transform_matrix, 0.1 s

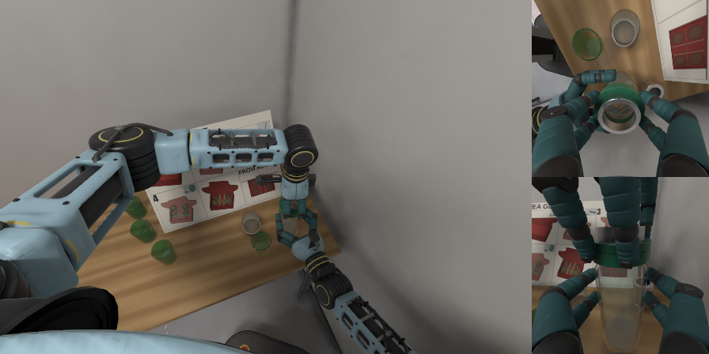R 483 36 99, 76 65 -4, 65 -76 0, 59, tips 18 -36 130, 19 38 131, -19 39 131, -19 -36 131. L 489 38 158, 0 0 -100, 95 30 0, 49, tips 19 32 130, 19 -34 131, -19 -33 131, -19 30 131. Base. Head 16 52. Camera 149 1 723, 58 18 -80, 28 -96 -2
right matrix: 0.030 0.646 0.762 0.483 0.023 -0.763 0.646 0.036 0.999 -0.002 -0.038 0.099; gripper: 0.059; thumb: 0.018 -0.036 0.130; index: 0.019 0.038 0.131; middle: -0.019 0.039 0.131; ring: -0.019 -0.036 0.131
left matrix: -0.298 0.955 0.002 0.489 0.955 0.298 -0.004 0.038 -0.005 0.001 -1.000 0.158; gripper: 0.049; thumb: 0.019 0.032 0.130; index: 0.019 -0.034 0.131; middle: -0.019 -0.033 0.131; ring: -0.019 0.030 0.131
base: 0.000 0.000 0.000
head: 0.284 0.907

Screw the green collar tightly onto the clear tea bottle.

right matrix: 0.032 0.646 0.763 0.484 0.020 -0.763 0.646 0.036 0.999 -0.005 -0.038 0.099; gripper: 0.044; thumb: 0.018 -0.010 0.124; index: 0.019 -0.001 0.119; middle: -0.019 -0.002 0.118; ring: -0.019 0.003 0.117
left matrix: 0.312 0.950 -0.002 0.488 0.950 -0.312 -0.004 0.038 -0.005 -0.001 -1.000 0.159; gripper: 0.035; thumb: 0.018 0.013 0.126; index: 0.019 -0.003 0.122; middle: -0.019 -0.003 0.122; ring: -0.019 0.001 0.122
